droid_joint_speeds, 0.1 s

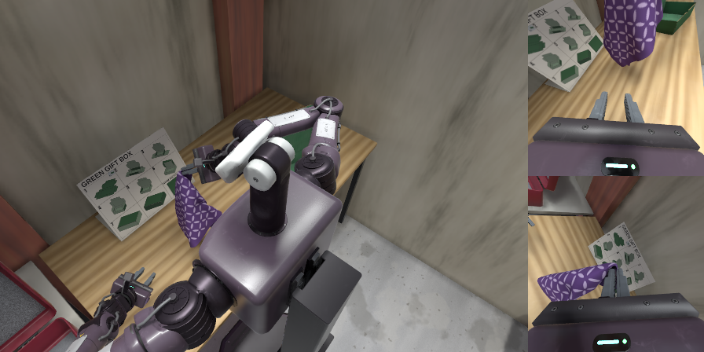R joints 73 66 -71 142 -54 -40 72, 472 -105 1219, 75 34 -57, 66 -39 64, 2. L joints 71 75 -123 112 3 12 37, 416 172 979, 39 -73 -56, -92 -32 -23, 30. Torso joints 887. Base. Camera -177 302 2073, 40 -50 -77, -77 -64 1

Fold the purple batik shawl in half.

[0.25, -0.06, 0.26, -0.15, -0.28, 0.34, 0.26, 0.97, -0.27, 0.01, 0.01, -0.06, 0.54, 0.14, 0.10, 0.72, 0.000, 0.000, 0.000, 0.00]
